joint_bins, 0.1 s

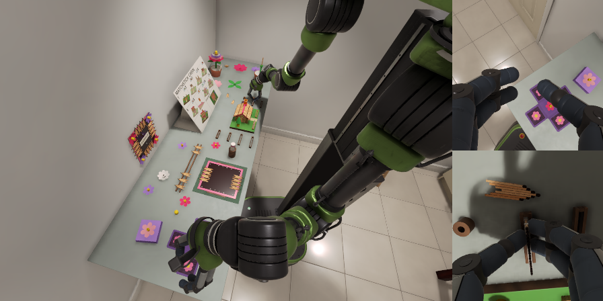R joints 90 20 51 42 -65 90, 147 -714 26, -1 1 -100, -96 29 1, 0, tips 0 -8 144, 12 8 146, -12 7 146. L joints 33 5 136 40 -104 104, 482 397 421, 43 30 -85, 57 -82 0, 20, tips 0 19 145, 12 -18 147, -12 -18 147. Torso joints 816. Base. Camera 418 459 935, -5 -61 -79, -100 2 5

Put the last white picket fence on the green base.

128 128 130 128 127 129 1 128 128 128 128 128 128 128 128 128 128 128 128 128 128 128 40 128 128 128 128 128 128 128 128 128 128 128 128 128
